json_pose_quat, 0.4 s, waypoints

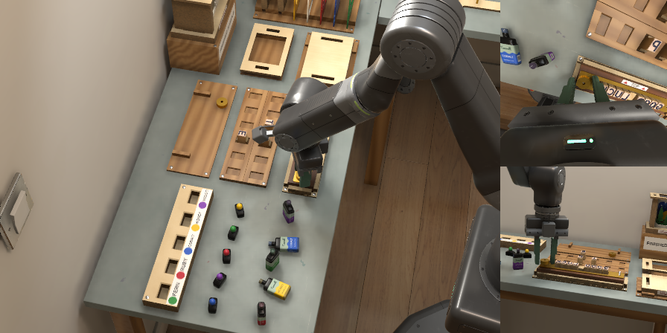R 519 -78 40, 0 0 -100, 54 -84 0, 31. Camera 250 849 1432, 22 -53 -82, -93 -36 -2
{"arm": {"position": [0.519, -0.078, 0.040], "rotation": [0.002, -0.960, -0.280, 0.000], "gripper": 0.031}}

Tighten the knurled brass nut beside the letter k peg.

{"arm": {"position": [0.520, -0.079, 0.040], "rotation": [-0.001, -0.747, -0.665, 0.000]}}
